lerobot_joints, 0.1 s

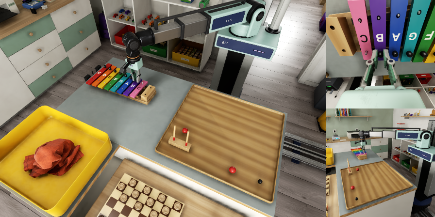R joints 36 90 130 130 0 -90 146, 633 -422 68, 0 0 -100, -3 -100 0, 14. Torso joints 607. Camera 1326 92 812, -58 -29 -76, -45 89 0
{"j1.pos": 35.9, "j2.pos": 89.9, "j3.pos": 130.2, "j4.pos": 130.2, "j5.pos": -0.1, "j6.pos": -90.1, "j7.pos": 146.0, "grip.pos": 14, "t1.pos": 606.6}

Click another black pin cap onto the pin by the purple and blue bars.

{"j1.pos": 35.9, "j2.pos": 89.1, "j3.pos": 130.5, "j4.pos": 130.6, "j5.pos": -0.1, "j6.pos": -89.3, "j7.pos": 146.0, "grip.pos": 0, "t1.pos": 606.6}
